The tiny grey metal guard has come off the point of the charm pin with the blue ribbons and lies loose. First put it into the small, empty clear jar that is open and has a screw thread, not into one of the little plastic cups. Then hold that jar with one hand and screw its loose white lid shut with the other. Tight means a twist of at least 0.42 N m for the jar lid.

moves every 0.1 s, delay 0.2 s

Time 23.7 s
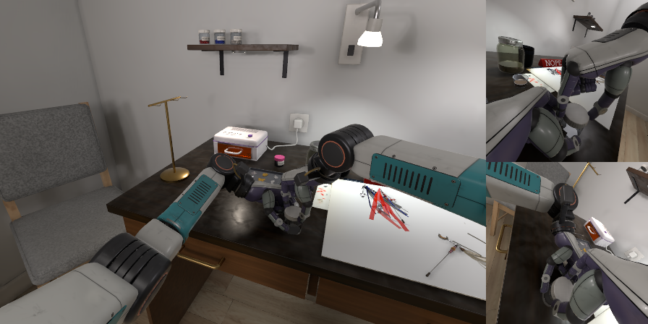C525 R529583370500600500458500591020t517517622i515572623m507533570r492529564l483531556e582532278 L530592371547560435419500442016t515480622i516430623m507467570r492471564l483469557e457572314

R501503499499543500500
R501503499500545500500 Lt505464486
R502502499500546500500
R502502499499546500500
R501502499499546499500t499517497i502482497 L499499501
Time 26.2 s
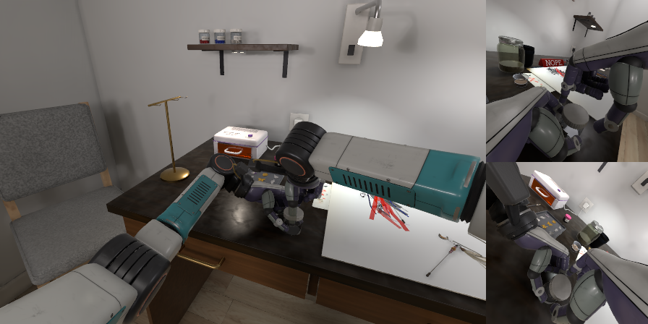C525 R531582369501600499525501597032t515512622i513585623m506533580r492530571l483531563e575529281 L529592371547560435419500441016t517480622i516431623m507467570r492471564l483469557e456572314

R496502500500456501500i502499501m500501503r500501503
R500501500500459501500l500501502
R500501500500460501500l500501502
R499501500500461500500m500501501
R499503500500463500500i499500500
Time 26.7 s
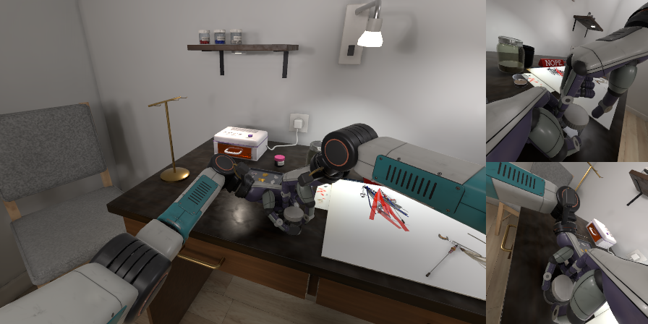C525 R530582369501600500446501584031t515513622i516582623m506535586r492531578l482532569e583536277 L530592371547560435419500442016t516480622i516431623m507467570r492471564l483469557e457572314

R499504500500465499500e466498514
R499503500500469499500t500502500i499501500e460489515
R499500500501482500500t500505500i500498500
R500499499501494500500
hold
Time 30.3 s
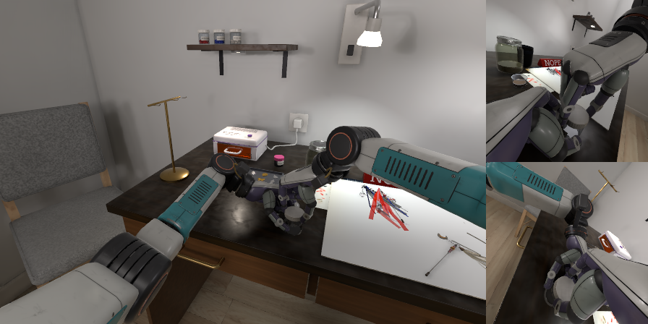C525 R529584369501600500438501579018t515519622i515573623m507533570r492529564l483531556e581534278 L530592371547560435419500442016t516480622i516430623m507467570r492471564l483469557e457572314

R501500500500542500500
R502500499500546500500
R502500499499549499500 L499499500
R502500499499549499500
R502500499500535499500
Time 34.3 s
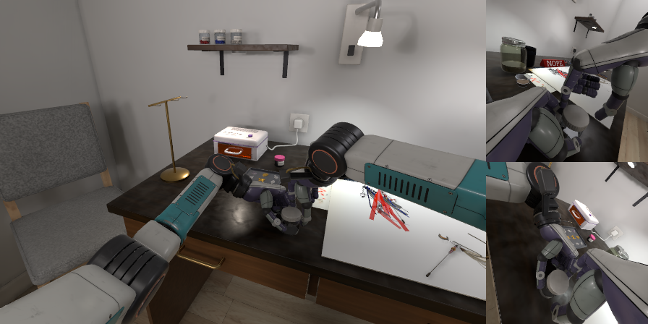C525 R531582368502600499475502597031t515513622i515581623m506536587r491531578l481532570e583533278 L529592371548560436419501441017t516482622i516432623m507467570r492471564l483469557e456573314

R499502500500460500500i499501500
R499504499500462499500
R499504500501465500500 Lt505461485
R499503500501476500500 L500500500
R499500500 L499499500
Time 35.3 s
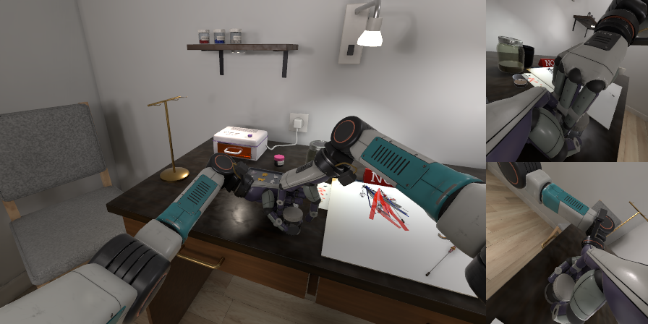C525 R529584369501600500406501535031t515513622i515582623m506536587r491531578l481532570e566538284 L529592371547560435419500441017t516482622i517432623m507467570r492471564l483469557e456572314

Rt500505500i500499500
Ri500498500
hold
Ri500497500
Ri500497500
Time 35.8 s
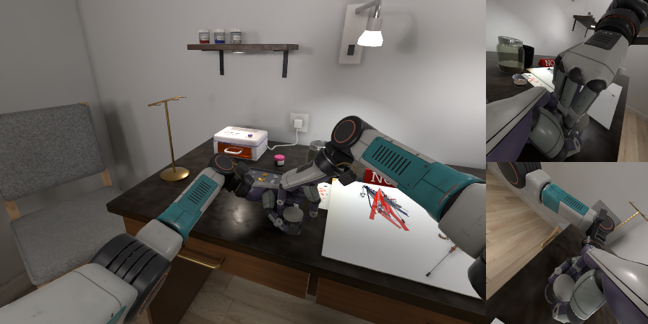C525 R530584369502600501406501535027t515516622i515581623m506536587r491531578l481532570e566538284 L530592371547560435419500442017t516482622i517432623m507467570r492471564l483469557e457572314

hold
Rt500501500
Rt500502500i500503500
hold
Rt499504500
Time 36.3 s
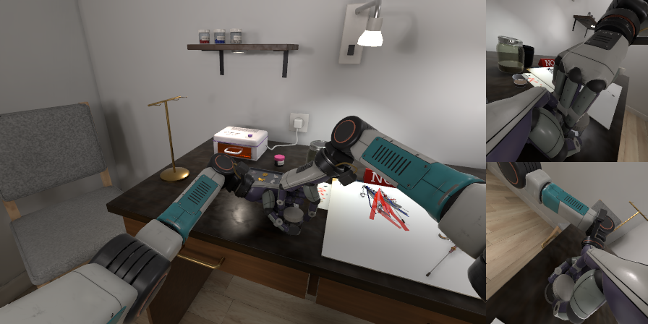C525 R530584369502600501406501535024t515518622i515578623m506536587r491531578l481532570e566538284 L530592371547560435419500442017t516482622i517432623m507467570r492471564l483469557e457572314

Rt499504500i499502500
Rt500504500i500502500
Rt501510497i501491500m500499499r500500498l501500500
Rt502524492i502474498m501498496r501499496l501499497
Rt504536484i504461491l502499496
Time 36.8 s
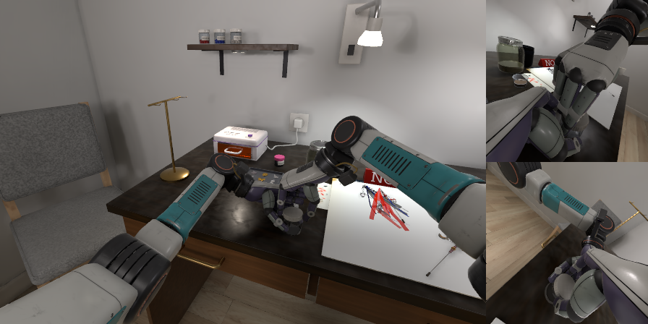C525 R530584369502600500406501535023t515521623i515582623m506536587r491531578l481532570e566538284 L530592371547560435419500442017t516482622i517432623m507467570r492471564l483469557e457572314

Rt504535484i504462491m501498496r500499496
Rt504535484m500498496r500499496l502500496
Rt504536484i502465491m500498496r500499496l501500496
Rm500499496r500499496
Rm500499496r500499496l501499496
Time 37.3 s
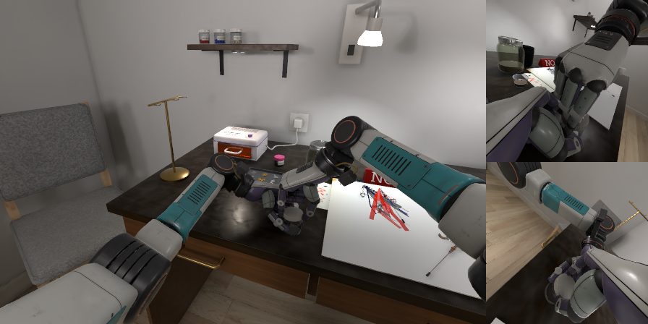C525 R530584369502600500407501536016t515524622i519576624m507534582r492530574l483531566e566538284 L530592371547560435419500442017t517482622i516432623m507467570r492471564l483469557e457572314

Rm500499496r500499496l501500496
R501499500500507500500t505537483m500499496r500499496
R500499500500516500500m500499496r500499496l500500497
R501499500501521501500m500500496r500500496e528500491
R500499499501521501500
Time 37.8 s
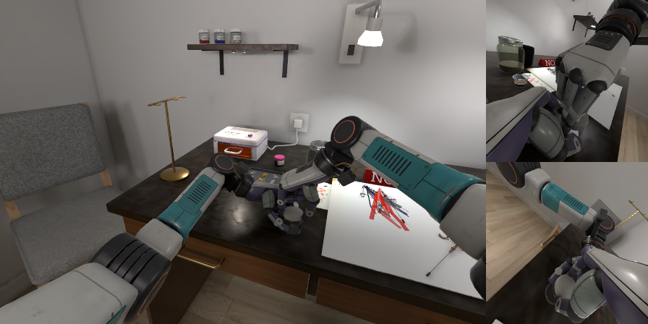C525 R530584368502600500408502539016t516523622i514576623m507532576r492529569l484531559e568539283 L530592371547560435419500442017t517482622i516432623m507467570r492471564l483469557e457572314

R500499499500514500500
Rt503536483m500501498r500500497
R501500501
R502499500
hold
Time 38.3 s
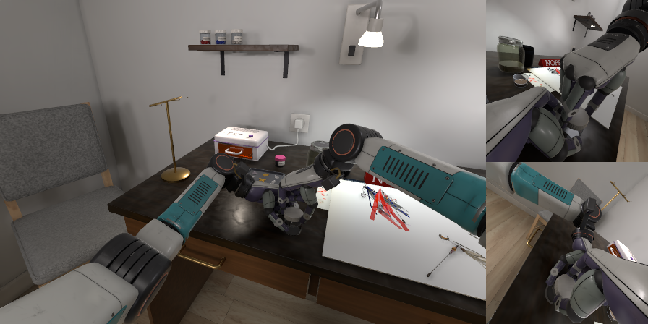C525 R530584368502600500422502563016t517524622i514576623m507532572r492528565l483531557e578539280 L530592371547560435419500442017t517481622i516432623m507467570r492471564l483469557e457572314

R500499500501501500500t502536484m500500499
R500499500501505500500
R500499499500510500500
R499499500500513500500 Lt502461485
R499499500500513500500
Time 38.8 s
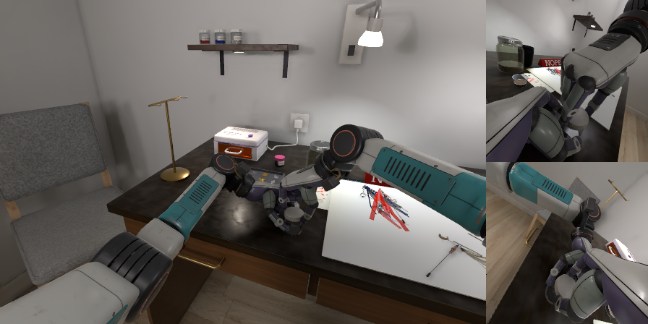C525 R530584368502600500424501565016t516524622i514576623m507533570r492528564l483531557e579539279 L530592371547560435419500442017t517481622i516432623m507467570r492471564l483469557e457572314

R500499500500513500500
R500499500500514500500
R500499500501514500500
R500499500501513500500
R501499500500513500500t502536484i506464491e503491499
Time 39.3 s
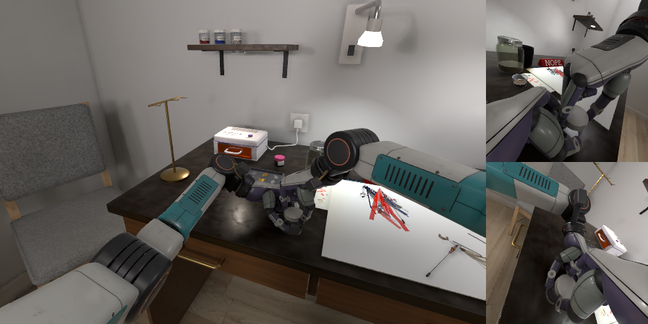C525 R529584368502600499442502582016t515524622i514576623m507533570r492528564l483531557e582537278 L530592371547560435419500442017t516481622i516431623m507467570r492471564l483469557e457572314

R501499500500514500500 L499500500
R500499500500514500500
R500499499500513500500
R500499499500513500500
R500499499500514500500t508535485
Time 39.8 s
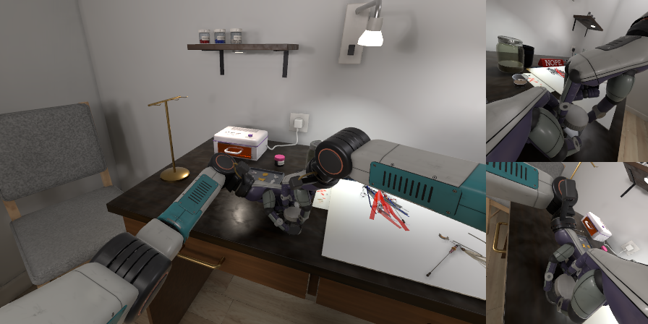C525 R529584368501600500465501593015t512524621i519577624m507533570r492528564l483531557e583533277 L530592371547560435419500442017t516481622i516431623m507467570r492471564l483469557e457572314

R500499499500514499500
R500499500500513499500t512534485
R500499501500510500500 L498500501
R500499500500507500500t514535484
R501499500499506500500 Lt505463485
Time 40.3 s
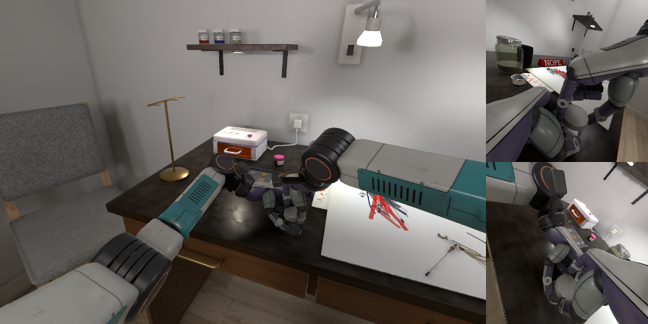C525 R529584368501600500488501599014t508525621i521576624m507533570r492528564l483531557e582531278 L530592371546560435419500442017t515481622i517431623m507467570r492471564l483469557e457572314

R501499500499505500500
R500499499500499500500t514535484 L500499500500500500500
L501499499
R501500499500500500500t515536483
Lt507463486
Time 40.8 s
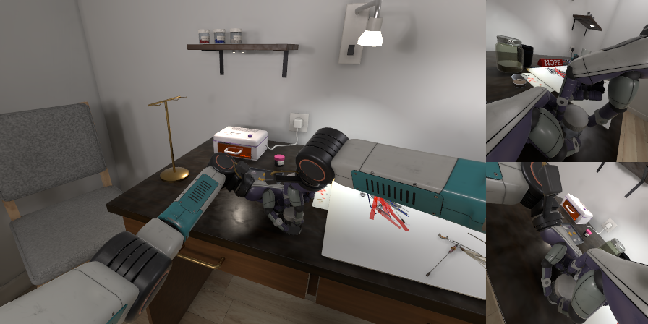C525 R529584368501600500495500600015t510524621i521576624m507533570r492528564l483531557e581531279 L530592371546560434418500443016t514480622i517431623m507467570r492471564l483469557e457571314

hold
L500500500
R499499500500506500500t514536483
R499499500500511500500
R499499500500513500500t515537483 Lt508462486
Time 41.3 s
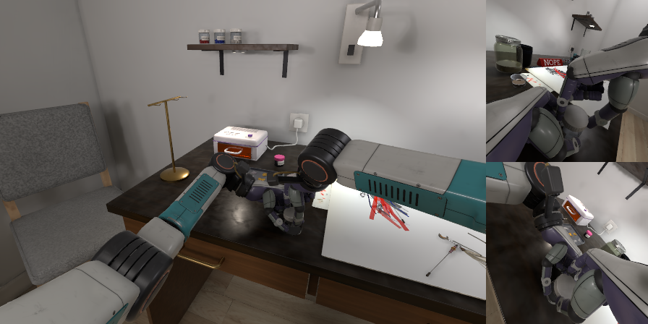C525 R529584368501600500494500600015t513524621i521576624m507533570r492528564l483531557e581531279 L530592370546560434418500443017t514481622i517431623m507467570r492471564l483469557e457571314

R500500500500513500500
R500500500500509500500t516537482
hold
Lt510462485
Rt517537482i498464490
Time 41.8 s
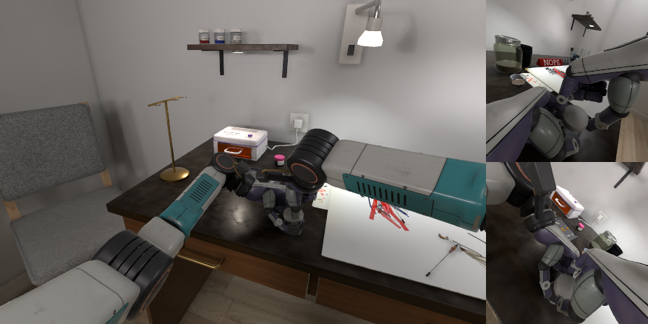C525 R529584368501600500512500599015t513524622i522576624m507533570r492528564l483531557e579531280 L530592370545560434418500443017t514481622i518431623m507467570r492471564l483469557e458571315

R500499500499502500500
R500499500499507500500
R500500499500512500500i500465491
R500499499500514500500
R501500500500514500500t512536483i502466492 L499500501
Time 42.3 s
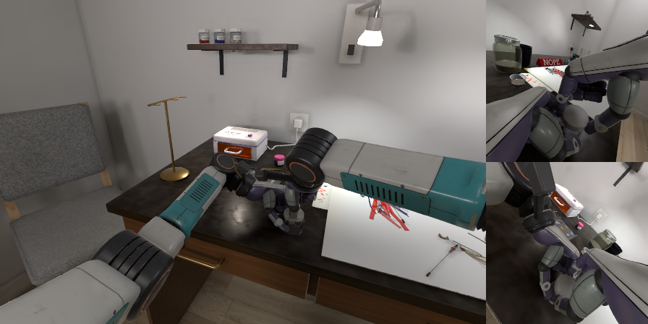C525 R529584368501600499515501599015t517524622i518576623m507533570r492528564l483531557e578531280 L530592370545560434417500443017t514481622i518431623m507467570r492471564l483469557e457571314

R502500499500511500500 L499499503
R503500498t498528488i508460486e498496501
Rt490515495i506465486 L498499504t501461485i504534486
Rt491505501r500501498
Rt493505499 Li504531487
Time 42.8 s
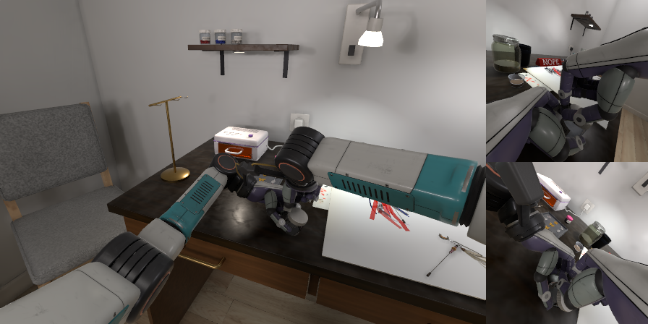C525 R529583369500600501533499594000t529557607i516561622m507532570r492528564l483531557e574530282 L531592369545560434418500443017t522483623i517436622m507467570r492471564l483469557e457572314

Rt493506498i505473488
Rt494506498 Lt500458484i504530487
R497502497t494496503i503481493m500500503r499500502l500500502
R497500497t490475510i500503501m500500507r499501507l500501508
R498497498t490464511i499520502m499502511r499502513l499501512
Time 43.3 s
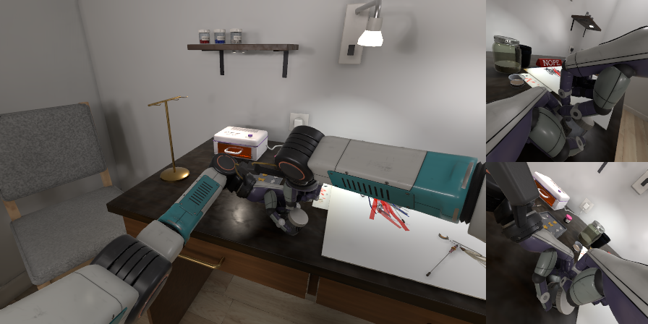C525 R529583369500600501533499594000t527559610i516559621m507533570r493529564l483531557e574529282 L531592369546560435418501443017t522484623i516437622m507467570r492471564l483469557e457573314

R499494498t489457510i499523501l500501508 Lt498459484
R500492499t490457507 Lt498458483
R500491499499498499500t489462502i499508500m500501503r500501503l500501502 Lt498465489i503526491r500500499
R500491499500489500500t492475498i499503500m500501503l500501504 Lt499487498i501511498
R500495499500478500500t499499500i500501500m500501503 Lt502501500i499501500r499500500l499500500
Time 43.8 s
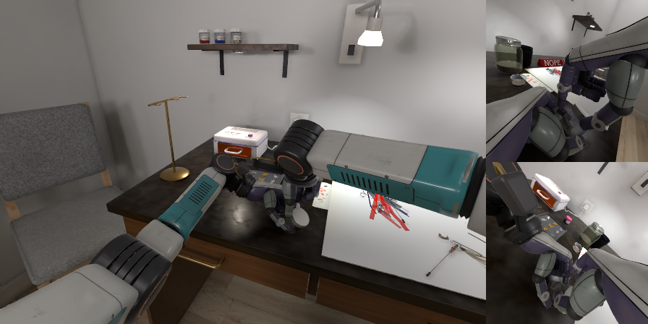C525 R529580369500600500533500594021t519521621i515579623m506534580r492531577l482531567e574528282 L530591370546560435419500442016t522482622i516435622m507467570r492471564l483469557e457572314

R501498499500468500500t502510501m500501503 Lt503502500i494501499r499500500l499500500
R500497499500460500500t503514501m500501503e518505492 L500499499t502502500i498501499r500500499l501500500
R500496499500457500500t502508500 Lt501501500r501500500l501500500
R499497500500458500500t501503500m500501502 L499499500t501502500i500499500
R499498500500459500500 Lt499504499i500492500m500500503r500500503l500500504
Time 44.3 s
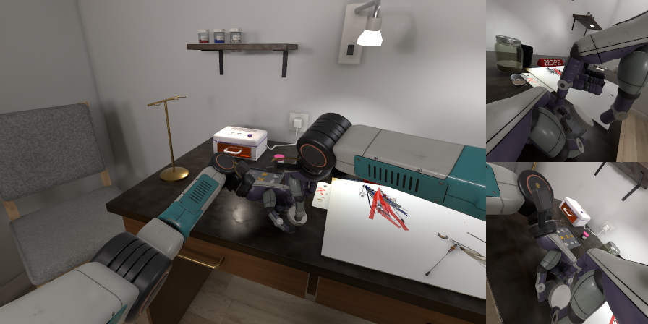C525 R529578369501600499488501599034t514510622i515582623m506536585r492531579l482532570e581529279 L530592370546560435418500442020t521485623i517433623m507467570r491472565l482469556e457572314

R500498499500459500500 Lt496505499i499485501m500499510r499499506
R501497499500459500500 Lt495504500i499485501m500498509l500500506
R500498499500461500500 Lt495501500m500497509l500499509
R500498499500466500500 Li499496500m500498508r500499503l500500505
R500498499500479500500 Lm500499506r500499503
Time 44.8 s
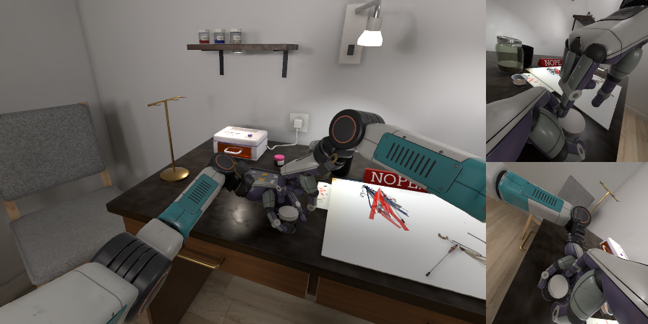C525 R529577369501600500422501563031t515513622i515582623m506537586r492531579l482532570e577535280 L530592371546560435419500442032t519490622i516420623m507467578r491471570l482469560e457572314

R500499499 Lt499499500m500499505r500499503l500499502
R501500499500499499500 Lr500499503l500499502
L500500500r500499503l500499502
Lr500499503l500499502
Ll500500504
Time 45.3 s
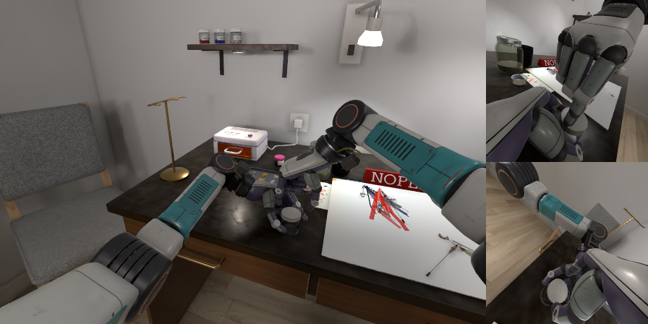C525 R529576368501600500406501534031t515513622i515582623m506537586r492532579l482532570e566535284 L530592370546560435418500442034t516489622i515416623m507464586r491469575l482468566e457572314

hold
hold
hold
R501499500
hold
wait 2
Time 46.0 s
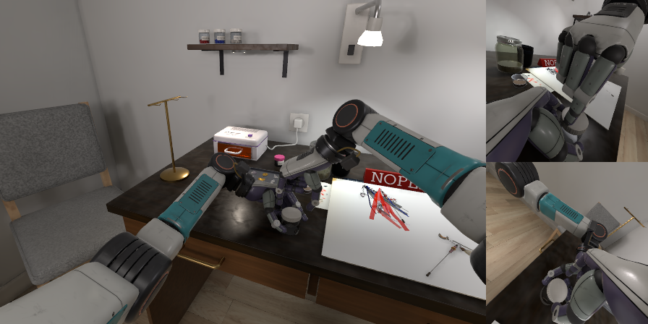C525 R529576368501600500406501534031t515513622i515582623m506537586r492532579l482532570e566534284 L530592370546560435418500442034t515489622i515416623m507464587r491468578l482468570e457572314

R499501500500501500500 L498499500
R499503500500502500500 L497499499
R499505501500502500500 L496500499
R498505501500503501500 L496500500t500498500i500501500
R497505501500503501500 Lt500495500i500504500
R498505501500503500500
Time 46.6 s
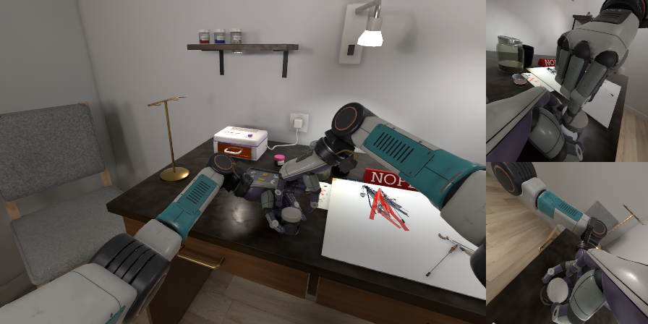C525 R529578369501600500407501537031t515513622i515582623m506537586r492531579l482532570e566535284 L529592370546560435418500442034t515489622i515416623m507464587r491468578l482468570e456572314

R499505501501502500500 Li500505500
R499504500500502500500 Li500505500
R500504500 Li500505500
R499503500 Lt500499500i500505500
R499503500 Lt500498500i500505500
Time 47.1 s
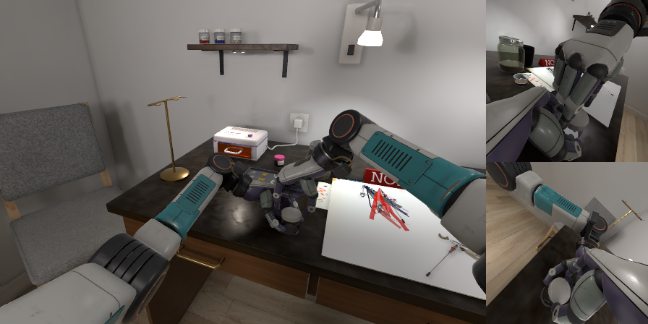C525 R528581369500600500409501541031t515513622i515582623m506537586r492531579l482532570e567537284 L528592371546560435418500442026t515484622i515423623m507464587r491468578l482468570e456572314

R500503499 Lt500497500i500505500
R500504499 L500500500t500497500i500505500
R501503500 L501500500t500500499i500502500
R501501500 Lt501485496i502515497m500501498r500501498l501500499
Lt502470491i504529492m500502496r500501496l502501496
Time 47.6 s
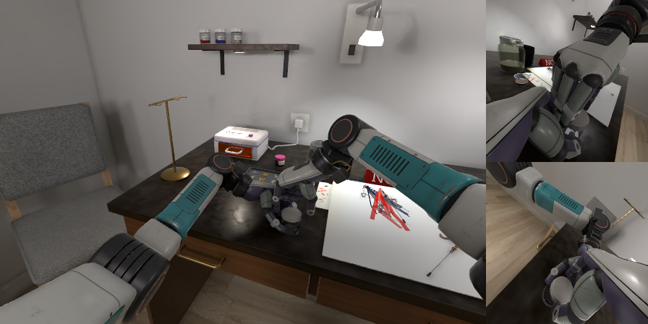C525 R528583369500600500409501542031t515513622i515582623m506537586r492531579l482532570e567539284 L528592371546560435418500442022t516483622i515428623m507464587r491468578l482468570e456572314

Lt504461486i506538486
Lm500502496r500501496l502501496
Lt504462485i506539485m500502496r500501496l502501496
Lm500502496r500501496l501501496
Lm500501496r500501496l501501496
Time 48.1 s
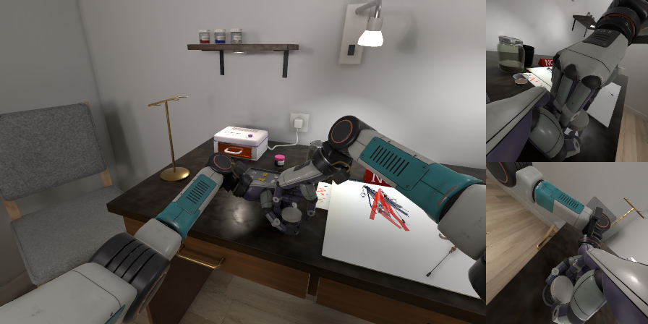C525 R528583370500600500409501542031t515513622i515582623m506537586r492531579l482532570e567539284 L528592371546560435418500442018t515481622i515431623m507466582r492470574l483469566e456572314

R499500499 Lm500501496r500501496l501500497
R499501498t500502500i499494500 Lm500501496r500501496l501500497
Rt500503500i499493500 Lm500501496r500501496
R500500500i500493500 Lm500501496r500501496
Rt500503500i500495500 Lm500501496r500500496l500499499
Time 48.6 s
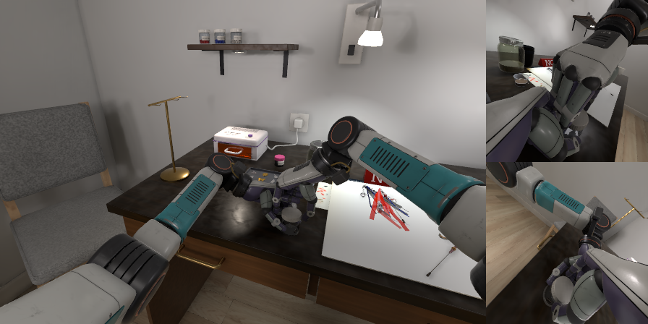C525 R528584369500600500409501541030t515514622i515581623m506537586r492531579l482532570e567539284 L528592370546560435418500442016t515480622i515430623m507468577r492471569l484470560e456572314

Ri500495500
Rt500499500
Rt501504499i501494499r500500499 Lm500499498r500500497l500499499
Rt502520495i503480496m500498497r500499496l500499498
Rt503535489i505467491m500498496l501499496
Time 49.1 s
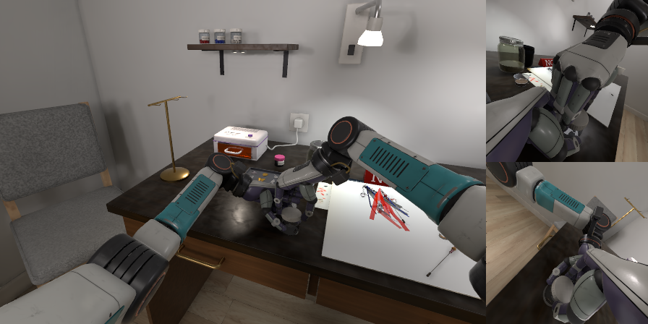C525 R528584369500600500409501541025t515515622i515574623m506537586r492532579l482532570e567539284 L528592370546560435418500442016t516480622i515430623m507469572r492471566l484469557e456572314

R500499499t503538487i505463488m500498496r500499496 L500500500
R499499500t504538486i505462487m500498496r500499496l502500496 L499500500
R499499500i504461486m500498496r500499496l502500496
Rm500499496r500499496 L499500500
Rt503531490i504469491m500499496r500499496l501499496
